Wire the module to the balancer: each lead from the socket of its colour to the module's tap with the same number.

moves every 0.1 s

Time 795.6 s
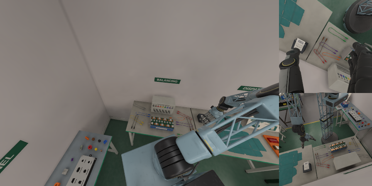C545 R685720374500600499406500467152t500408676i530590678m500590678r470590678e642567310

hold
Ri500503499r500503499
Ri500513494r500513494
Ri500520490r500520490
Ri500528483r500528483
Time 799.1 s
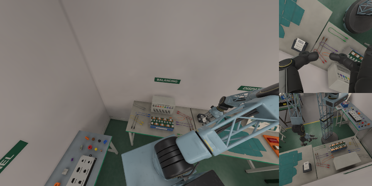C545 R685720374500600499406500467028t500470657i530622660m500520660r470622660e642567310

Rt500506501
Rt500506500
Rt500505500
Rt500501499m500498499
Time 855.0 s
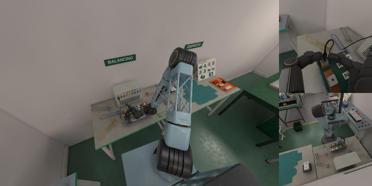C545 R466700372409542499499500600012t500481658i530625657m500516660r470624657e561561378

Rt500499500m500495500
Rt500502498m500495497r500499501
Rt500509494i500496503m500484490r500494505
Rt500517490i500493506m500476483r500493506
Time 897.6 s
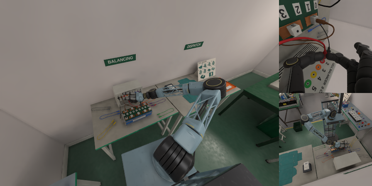C545 R470691413409542505458412481004t500484659i530594676m500511661r470594676e622604365

R480513511
R489506510
R494502508t500517489i500499501m500474482r500498501
R498500505t500514491i500495502m500479486r500495502
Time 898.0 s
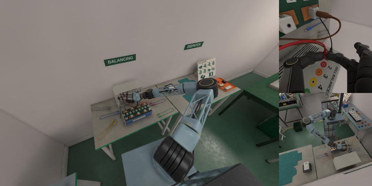C545 R464694417410543505457412480004t500484659i530594676m500511661r470594676e617608370

Rt500510493m500484490r500494502
Rt500510494i500498501m500485491r500498501
Ri500502499r500502499
hold
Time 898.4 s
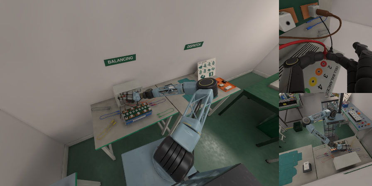C545 R464694417410543505457412480004t500484659i530591678m500511661r470591678e617608370

R499500502
R497501507i500502499r500502499
R494501512
R492501517e487499510
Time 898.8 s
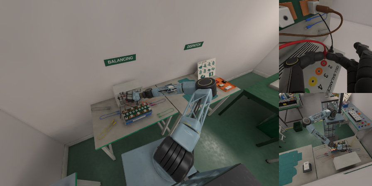C545 R463694420410543505457412480004t500484659i530593677m500511661r470593677e615608371

R492501517e487498510
R493501516
R495500512
R496500508
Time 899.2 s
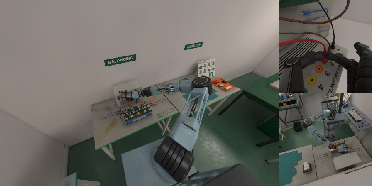C545 R460695426410543505457412480004t500484659i530593676m500511661r470593677e611608375

R497499504
R498500503t500511493i500501500m500484490r500501500
Rt500513492m500481488
Rt500514491i500501500m500478486
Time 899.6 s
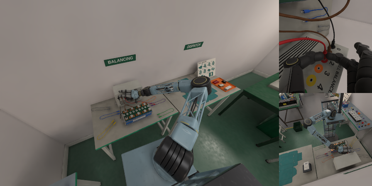C545 R460695427410543505457412480004t500484659i530594676m500511661r470594676e610608376

Rt500516489m500476483
Rt500519487m500472480
R499500504t500520486m500471478
R497500506
R496500507
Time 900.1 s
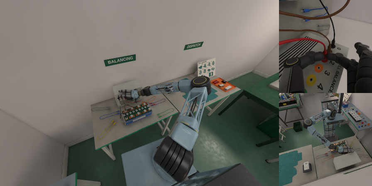C545 R459695428410543505457412480004t500484659i530595676m500511660r470594676e609609376

R496500507
R495500508
R494500510
hold
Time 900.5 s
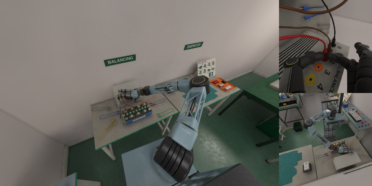C545 R458695430410543505457412481004t500484659i530595676m500511660r470594676e608609377

R497500505
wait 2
R498500502t500516489m500476483
R499500501t500506497m500490495
Rt500499500m500499500
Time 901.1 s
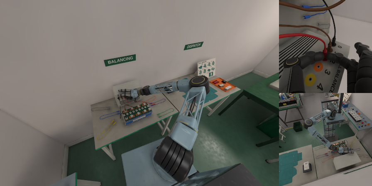C545 R458695430410543505457412481004t500484659i530595676m500511661r470594676e608609377

Rm500501500
Rt500499500
Rt500498500m500502500
R498501497t500496500m500503500
